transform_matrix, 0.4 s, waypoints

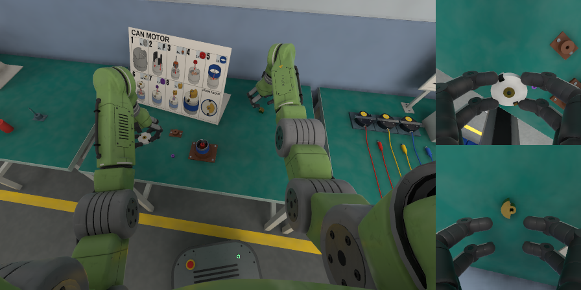R 689 -289 41, 17 3 -98, -17 98 0, 36, tips 18 -26 131, 18 26 131, -18 26 131, -18 -26 131. L 525 185 97, 0 1 -100, 34 -94 -1, 25, tips 19 21 130, 18 -20 130, -18 -19 130, -18 21 130. Base. Camera 102 -11 692, 52 -8 -85, -15 -99 0
right matrix: -0.970 -0.173 0.170 0.689 -0.170 0.985 0.033 -0.289 -0.173 0.003 -0.985 0.041; gripper: 0.036; thumb: 0.018 -0.026 0.131; index: 0.018 0.026 0.131; middle: -0.018 0.026 0.131; ring: -0.018 -0.026 0.131
left matrix: 0.939 0.344 0.004 0.525 0.344 -0.939 0.008 0.185 0.007 -0.006 -1.000 0.097; gripper: 0.025; thumb: 0.019 0.021 0.130; index: 0.018 -0.020 0.130; middle: -0.018 -0.019 0.130; ring: -0.018 0.021 0.130
base: 0.000 0.000 0.000

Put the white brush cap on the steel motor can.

right matrix: -0.970 -0.173 0.171 0.689 -0.170 0.985 0.033 -0.289 -0.174 0.003 -0.985 0.042; index: 0.018 0.026 0.130; middle: -0.018 0.025 0.131
left matrix: 0.960 -0.281 0.004 0.511 -0.281 -0.960 0.000 0.075 0.004 -0.001 -1.000 0.112; gripper: 0.010; thumb: 0.019 0.019 0.128; index: 0.018 -0.013 0.127; middle: -0.018 -0.013 0.128; ring: -0.018 0.012 0.126
